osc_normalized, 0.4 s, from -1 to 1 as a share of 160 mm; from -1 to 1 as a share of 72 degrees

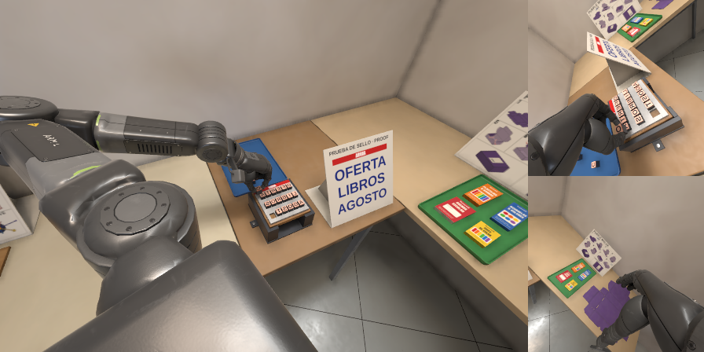R 537 -216 647, 0 0 -100, 100 0 0, 96, tips 15 -12 123, 21 106 124, 4 106 125, -13 107 122, -28 104 102. L 280 403 138, 0 0 -100, -98 18 0, 5, tips 15 -32 124, 16 -60 125, 7 -45 63, -10 -42 56, -22 -41 51. Base. Head 52 47. Camera 39 65 626, 42 54 -73, 79 -61 0

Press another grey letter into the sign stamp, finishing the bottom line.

[0.003, 0.000, -0.001, 0.000, 0.000, 0.000, -1.00, 0.000, 0.000, 0.000, 0.000, 0.000, 0.000, 0.000, 0.000, 0.000, 0.000, 0.000, 0.000, 0.000, 0.000, 0.000, -0.011, -0.171, 0.000, 0.001, 0.001, -0.454, 1.00, 0.000, 0.000, 0.000, 0.000, 0.000, 0.000, 0.000, 0.000, 0.000, 0.000, 0.000, 0.000, 0.000, 0.000, 0.000, 0.000, 0.000, 0.000, 0.000, 0.000]
